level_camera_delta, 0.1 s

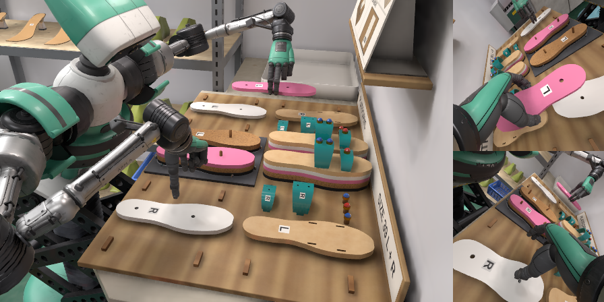R -95 494 713, 2 100 0, 19 0 98, 85, tips 15 -3 125, 24 97 125, 7 97 126, -10 41 66, -21 39 60. L 151 449 1162, 1 100 2, 14 -2 99, 68, tips 15 -5 124, 24 -86 125, 7 -90 125, -10 -42 56, -22 -41 51. Base. Camera 581, 0 51 86, 100 0 0

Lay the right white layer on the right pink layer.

R490512463500501501500t500500500i500499500m500500500r500500500l501500499 L461505463499502501485t501469496i499515499m499516498r500500500l501501501 B500500500
